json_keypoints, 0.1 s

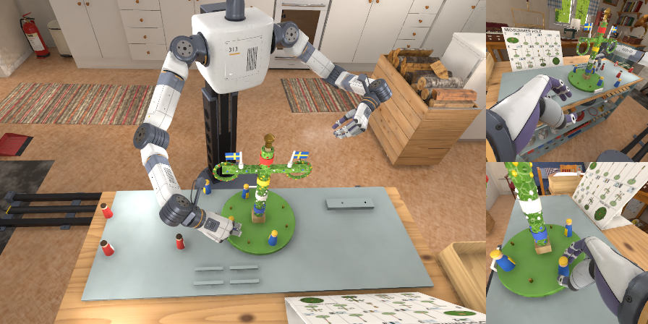R 610 -280 67, -29 49 -82, 85 53 1, 35, tips 15 22 125, 24 72 125, 6 71 126, -10 41 58, -22 41 52. L 493 229 215, -30 -65 -70, -84 53 -13, 36, tips 15 -21 125, 24 -73 125, 6 -72 125, -10 -40 66, -22 -39 59. Base. Camera 1055 -495 891, -60 34 -72, 45 89 4
{"right": {"points": [644.4, -338.5, 166.4, 586.4, -294.5, 67.2, 632.8, -265.8, 67.8], "thumb": [15.0, 21.8, 124.9], "index": [24.3, 71.5, 125.4], "middle": [6.0, 71.4, 125.6], "ring": [-9.8, 41.0, 58.5], "little": [-22.2, 41.1, 52.3]}, "left": {"points": [529.2, 306.9, 298.6, 469.4, 243.6, 211.4, 516.4, 214.2, 218.4], "thumb": [15.0, -21.5, 124.7], "index": [23.9, -72.6, 125.3], "middle": [6.4, -72.2, 125.1], "ring": [-9.9, -40.1, 65.9], "little": [-21.6, -39.0, 59.1]}, "base": [0.0, 0.0, 0.000]}

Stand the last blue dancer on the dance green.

{"right": {"points": [649.4, -349.5, 186.5, 591.8, -305.3, 86.8, 640.8, -275.5, 88.2], "thumb": [15.1, 20.5, 124.8], "index": [24.3, 72.6, 125.4], "middle": [6.0, 72.2, 125.6], "ring": [-9.9, 40.9, 63.2], "little": [-22.2, 40.1, 56.3]}, "left": {"points": [529.2, 307.0, 298.6, 469.5, 243.7, 211.4, 516.4, 214.3, 218.4], "thumb": [15.1, -22.0, 124.8], "middle": [6.4, -71.7, 125.4], "ring": [-9.9, -40.1, 65.8], "little": [-21.4, -39.0, 58.7]}, "base": [0.1, 0.2, 0.000]}
